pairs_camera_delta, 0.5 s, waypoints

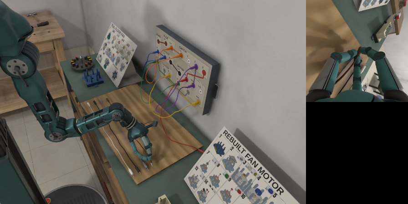R -24 242 1066, 40 91 -11, -56 15 -81, 7, tips 0 -8 153, 15 9 156, -8 4 152. Base. Camera 1766, 2 -77 -63

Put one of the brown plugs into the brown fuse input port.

position x=-18 y=-170 z=+52 rotation rx=+8.2 ry=-12.7 rz=-19.4 grip=-7 thumb thumb_x=+0 thumb_y=+4 thumb_z=-2 index index_x=-7 index_y=-5 index_z=-4 middle middle_x=+3 middle_y=-2 middle_z=-2 | base forward=+0 left=+0 turn_left=+0.0
